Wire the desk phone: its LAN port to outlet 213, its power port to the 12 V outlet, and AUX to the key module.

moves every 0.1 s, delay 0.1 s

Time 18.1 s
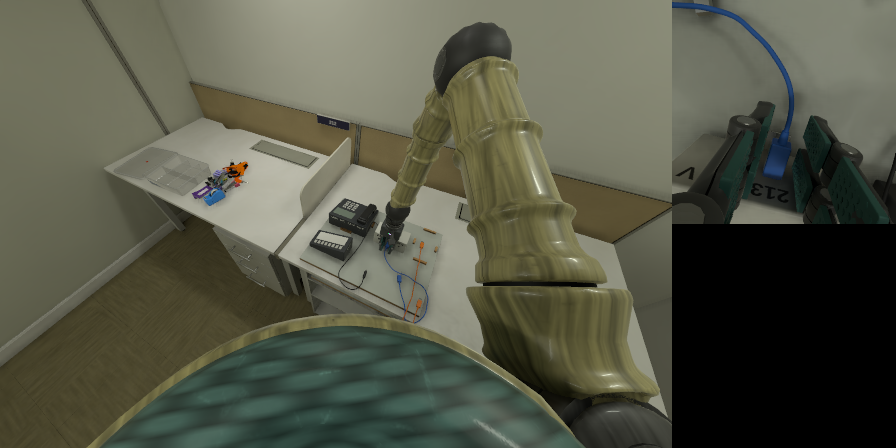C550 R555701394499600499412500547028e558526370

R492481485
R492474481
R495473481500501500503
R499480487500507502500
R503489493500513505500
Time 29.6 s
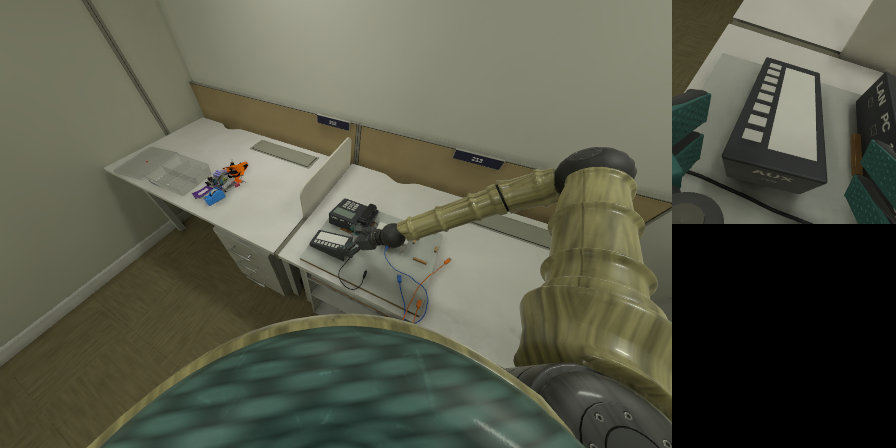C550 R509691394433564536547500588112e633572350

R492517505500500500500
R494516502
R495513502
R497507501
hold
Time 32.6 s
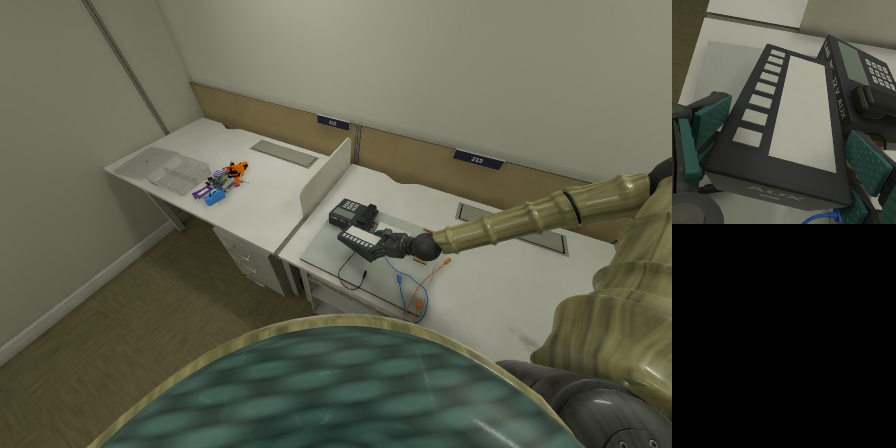C550 R541675377446564554570500571090e659558322

R541498477502526501500
R540499478502529500500
R541499479502530500500
R540499481502530500500
R540499484502530500500
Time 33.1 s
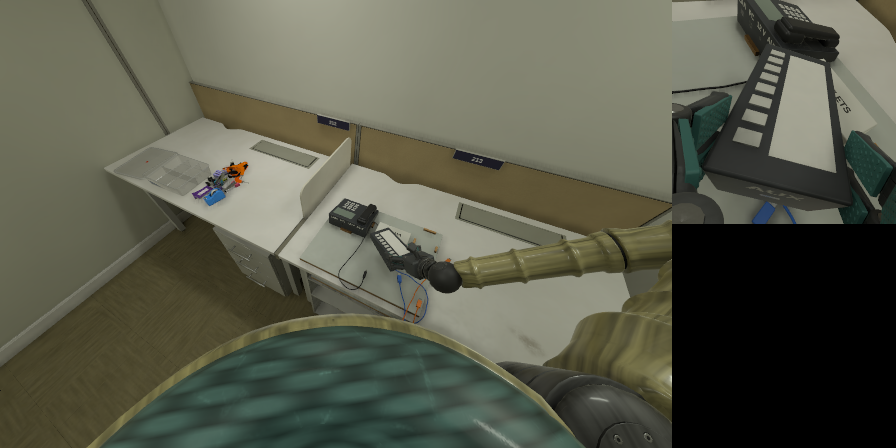C550 R564675365481562576597499525090e670568304

R537499492502529501500
R536499501502528501500
R535499515502524501500
R535499528502521502500
R532498539503519503500
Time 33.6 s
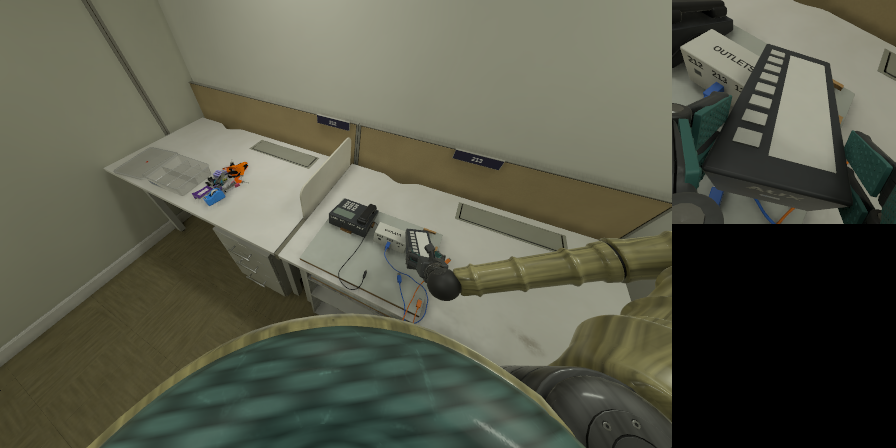C550 R584675369517561577597502477090e670571304

R527499544503518503500
R521503540503516502500
R517507533503513501500
R511513521502507500500
R506518512501502500500
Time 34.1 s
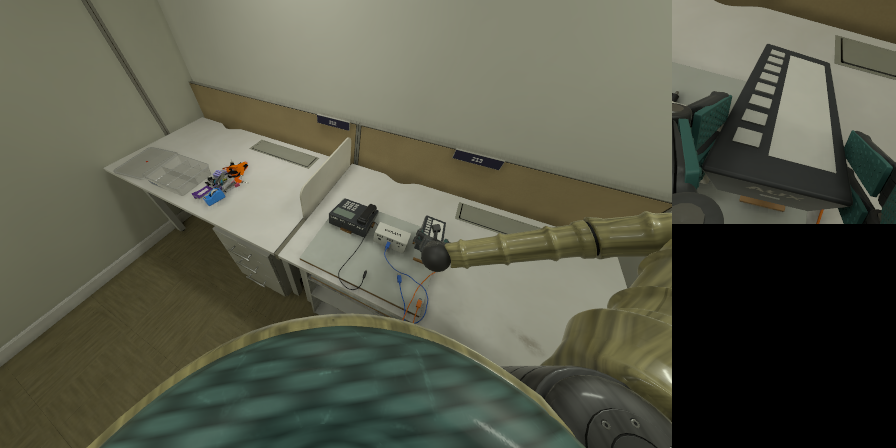C550 R595679388534560572588507453090e665570314

R502521506
R501522503
R500520502
R500517501
R499509500
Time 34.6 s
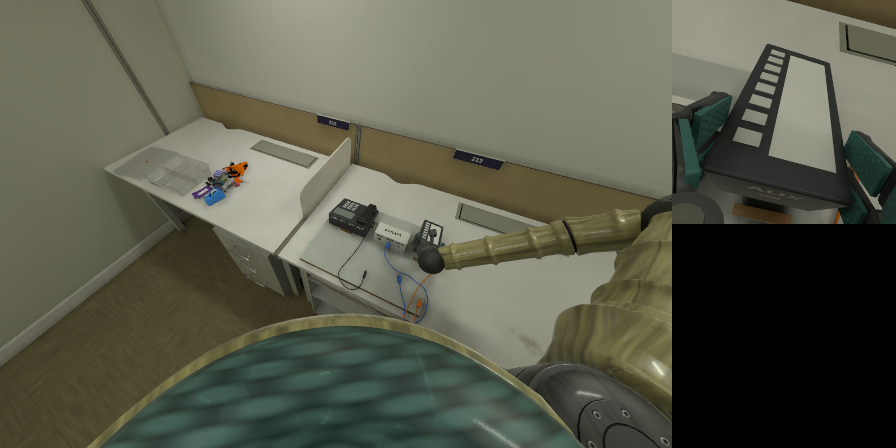C550 R597691390534560572588507453090e661575320

hold
hold
hold
hold
R500502500502500500500
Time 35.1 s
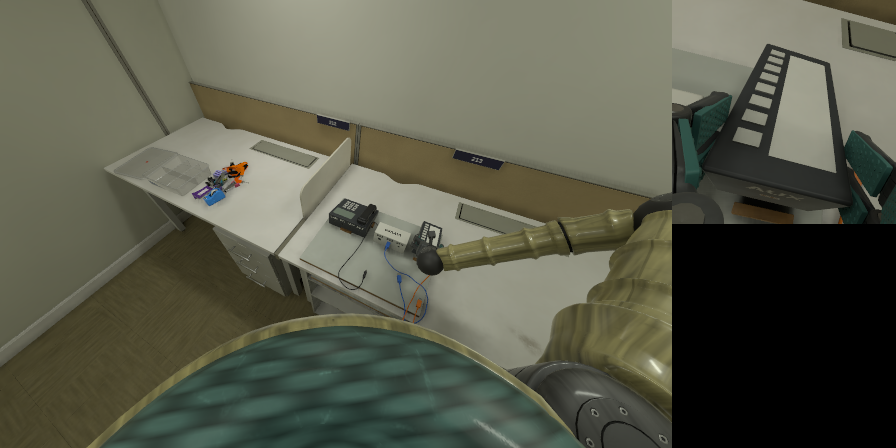C550 R596692390534560572588507453090e660575321

R500505500502499500500
R500507499
R499508498501500499500
R499506498
R499503499
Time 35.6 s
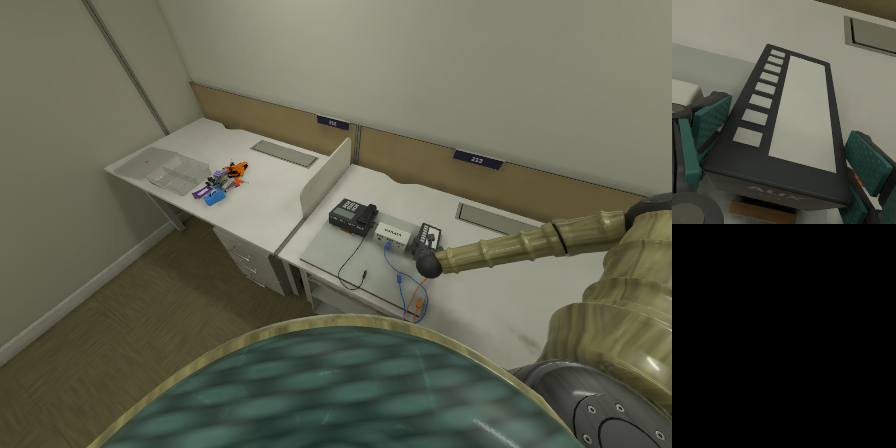C550 R596696390534559573588508453090e659577322

R500501497
R500500495
R499501498498500498500
R498504502495500497500
R498505504494500497500
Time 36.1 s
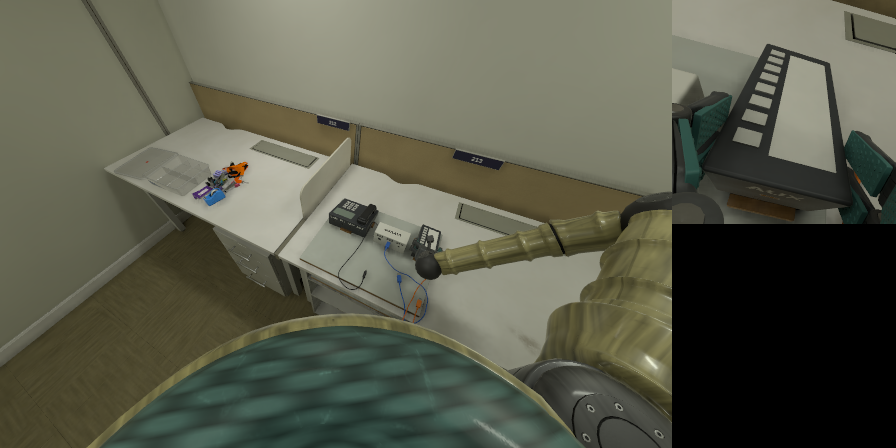C550 R596698390535562570588503453090e658577324

R498503503496500497500
R498500502498500498500
hold
hold
R500500500500500500514
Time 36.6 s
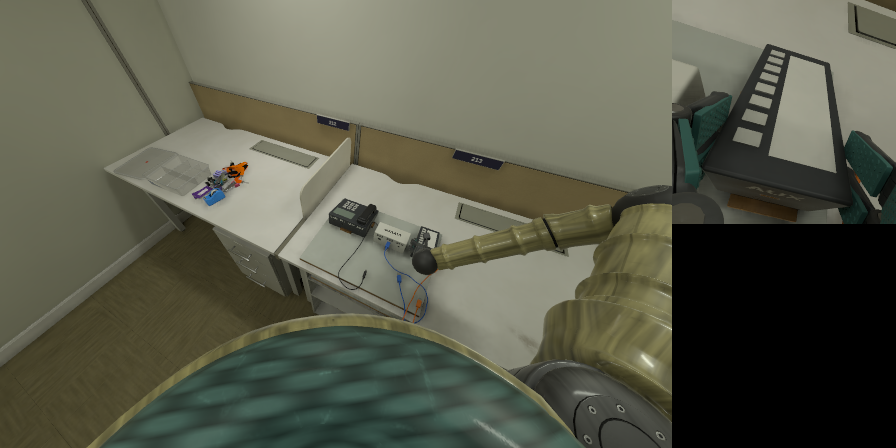C550 R596699391536564568588500453090e656577327

R499499500
hold
R500499499
hold
hold
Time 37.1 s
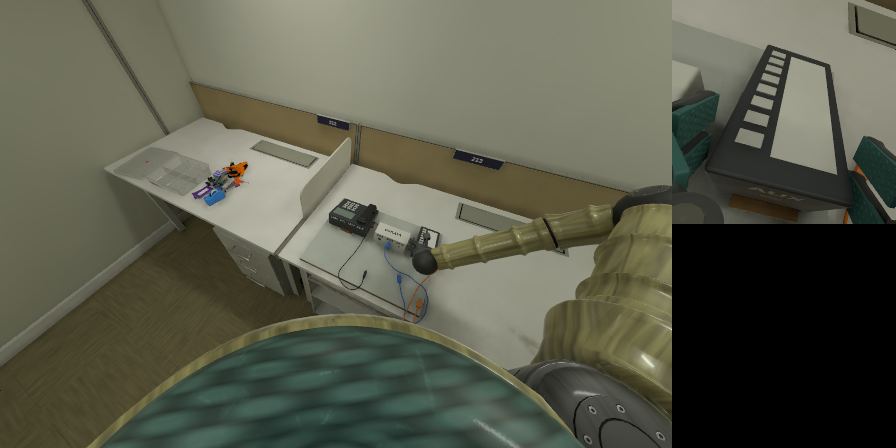C550 R596698391536564568588500453104e656576326

hold
R497488494
R494478487500500500460
R490478474500500500460
R487482464501501500460
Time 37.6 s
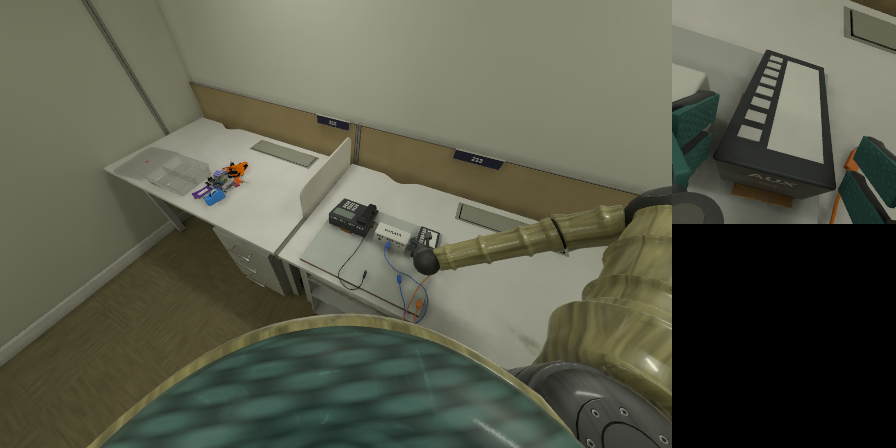C550 R594691385536564568588500453092e659574323

R484488455501501499460
R482492448501501499490
R481494446501500499490
R482495448501500499490
R482497449503501498500
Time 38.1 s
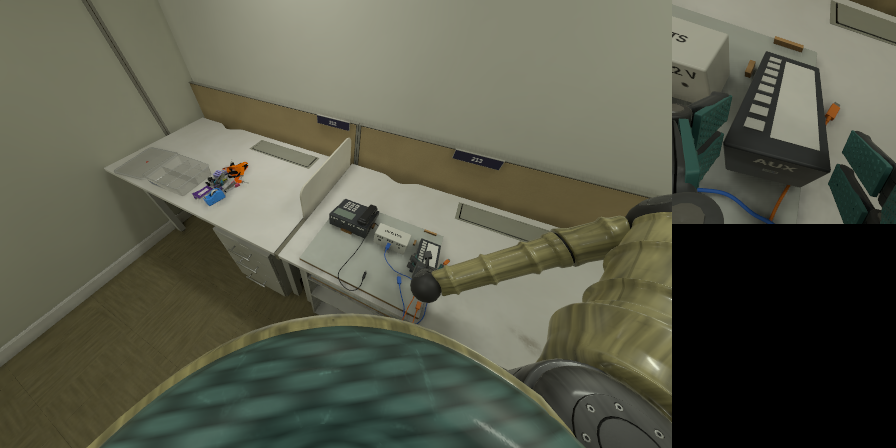C550 R585687358538562569588500452089e659579322

R483499449505501498500
R484502450505501497500e477532523
R485504453505501497500
R488511464505501497500
R493520476505501497500
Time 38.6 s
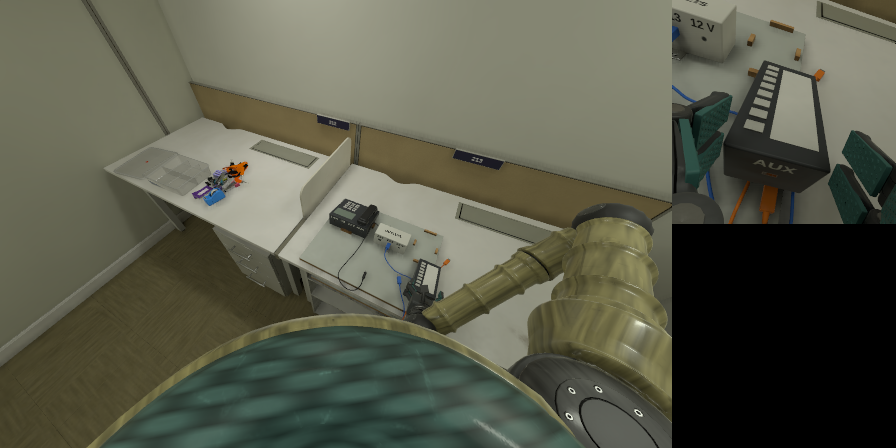C550 R577689334542553574587501450089e648597333

R498529488503500498500e486534503
R505537499500500499500e496526494
R503498504501500501500
R501482503e507487498
Re486477525
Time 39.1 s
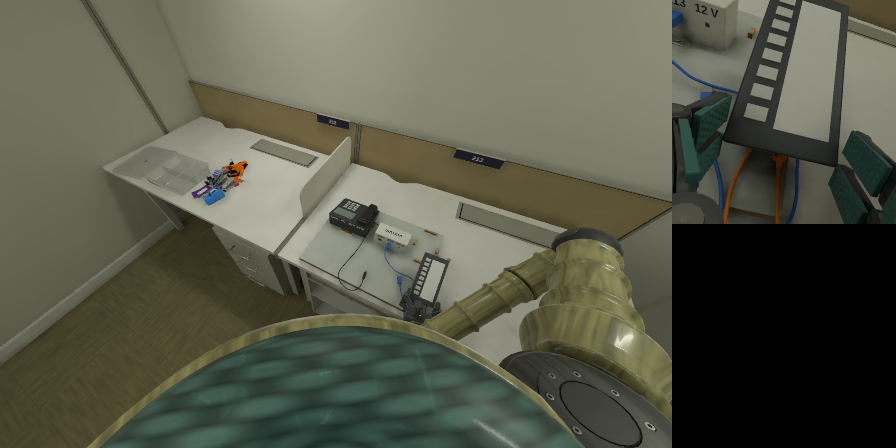C550 R575691329544550574586500449090e651608321

Re470479543
Re470479544
Re511506482
Re516507475
hold
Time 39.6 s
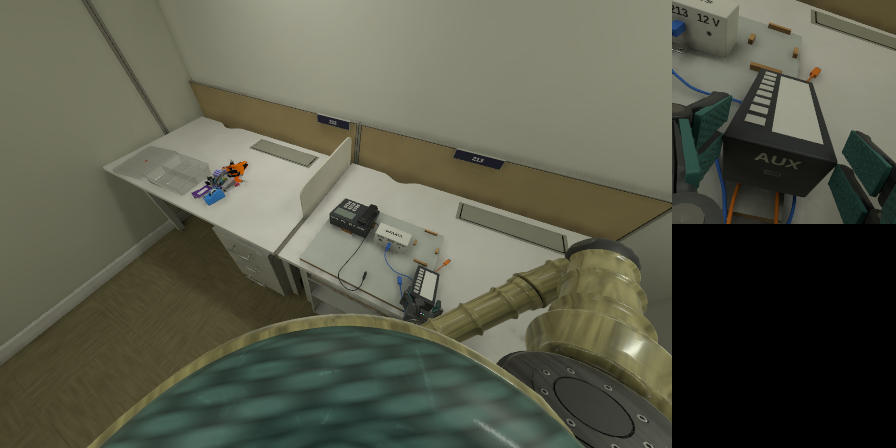C550 R576690330544550575586500449090e656611317

hold
hold
hold
hold
R500500500500500500518
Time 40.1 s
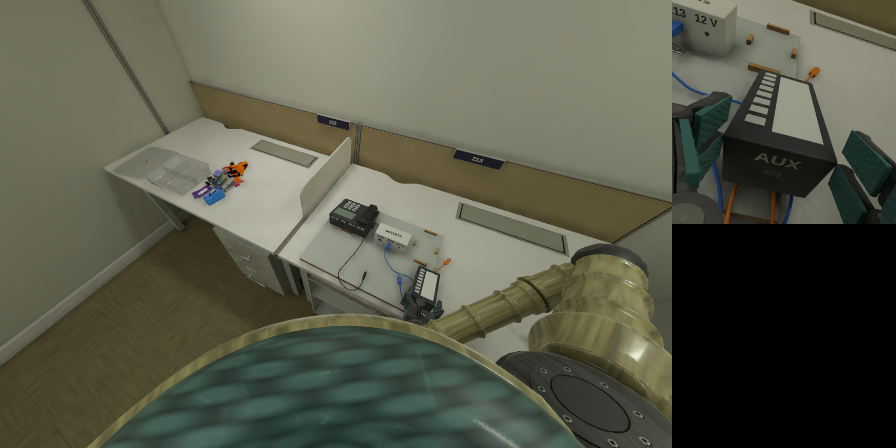C550 R576690330544549575586500449089e655611316

hold
hold
hold
R500500500499500501500
R503504504496499503500
